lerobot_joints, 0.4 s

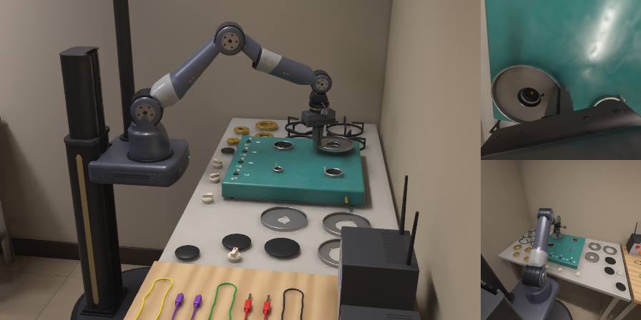R joints -10 55 56 0 69 70, 638 105 937, 0 0 -100, -86 -51 0, 3. Torso joints 522. Base. Camera 645 -1781 1650, -14 91 -38, 99 15 0
{"j1.pos": -10.3, "j2.pos": 55.4, "j3.pos": 55.5, "j4.pos": -0.2, "j5.pos": 68.9, "j6.pos": 69.9, "grip.pos": 3, "t1.pos": 522.0, "forward.pos": 0.0, "left.pos": 0.0, "turn_left.pos": 0.0}

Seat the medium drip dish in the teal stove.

{"j1.pos": -10.2, "j2.pos": 56.7, "j3.pos": 56.2, "j4.pos": -0.2, "j5.pos": 66.7, "j6.pos": 69.8, "grip.pos": 0, "t1.pos": 522.0, "forward.pos": -0.1, "left.pos": 0.0, "turn_left.pos": 0.0}
